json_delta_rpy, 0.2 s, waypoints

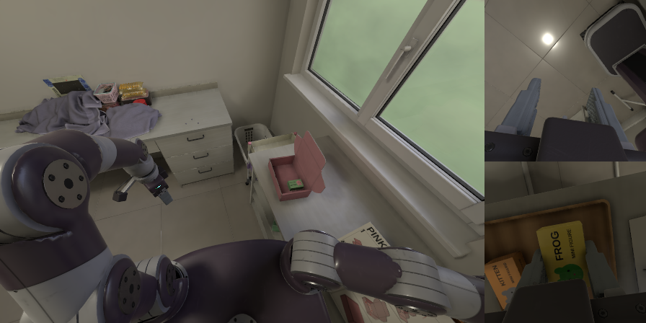R -212 -688 56, -24 -4 -97, -15 99 0, 47. L 336 225 295, 0 1 -100, -77 -64 -1, 60. Base. Camera 13 -14 840, 62 -9 -78, -14 -99 0

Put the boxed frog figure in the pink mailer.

{"right": {"position": {"x": 20.1, "y": 4.4, "z": 48.9}, "rotation": {"roll": 0.0, "pitch": -0.1, "yaw": 2.5}, "grip": 0.49}, "left": {"position": {"x": -0.1, "y": 0.7, "z": -0.2}, "rotation": {"roll": -0.1, "pitch": 0.1, "yaw": 0.0}}, "base": {"forward": -0.1, "left": -0.1, "turn_left": 0.0}}
